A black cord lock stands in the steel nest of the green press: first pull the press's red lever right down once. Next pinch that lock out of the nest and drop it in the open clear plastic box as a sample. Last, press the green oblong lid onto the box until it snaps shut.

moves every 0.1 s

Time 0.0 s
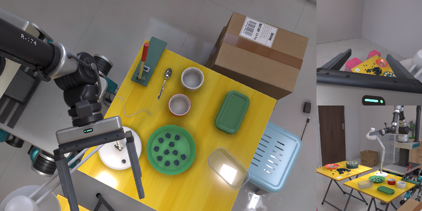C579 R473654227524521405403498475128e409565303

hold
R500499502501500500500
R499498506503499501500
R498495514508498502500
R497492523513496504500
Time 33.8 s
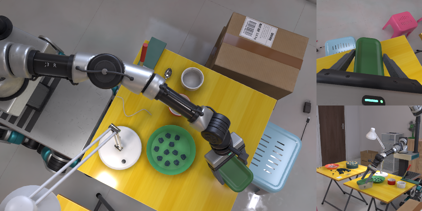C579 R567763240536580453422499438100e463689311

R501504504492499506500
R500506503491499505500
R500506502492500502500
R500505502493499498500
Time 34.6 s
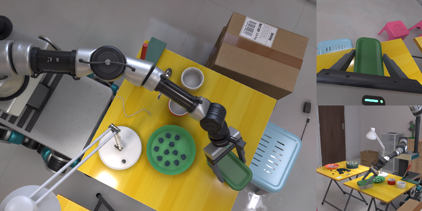C579 R567766241537572442422490438100e463695319

R499506501
hold
hold
hold
R499509500
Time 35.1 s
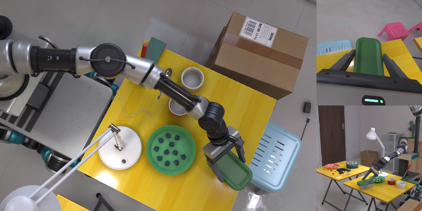C579 R567766241538571441422490438100e463696321

R499513500
R499517500
R499519501
R499520501
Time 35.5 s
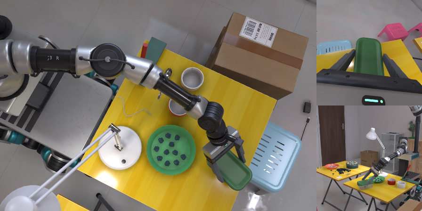C579 R567766241538570440422490438100e463697321

R499519501
R499516501
R499512501
R499505501
R499498501
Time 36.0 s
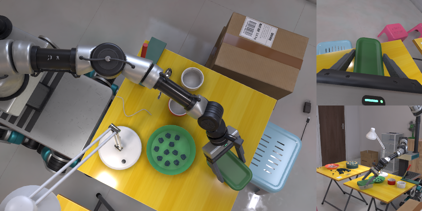C579 R567766241538570440423489438100e462697321

R499494501
R499491500
R500490499
hold
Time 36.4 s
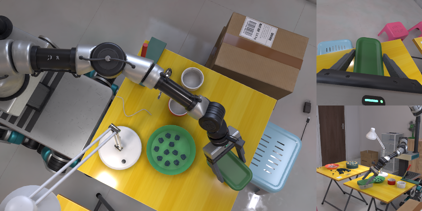C579 R566764241537572441422490438100e463695321

hold
hold
hold
hold
R500502501
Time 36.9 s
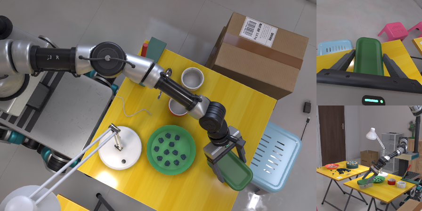C579 R567763241537572441422490438100e463694321

R500505501
R500508500
R500508500500500500520
R499506499
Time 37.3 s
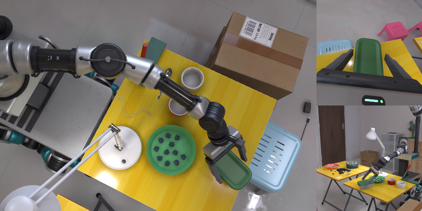C579 R567765241537572441422489438120e463695320

hold
hold
R500501501
R499495502
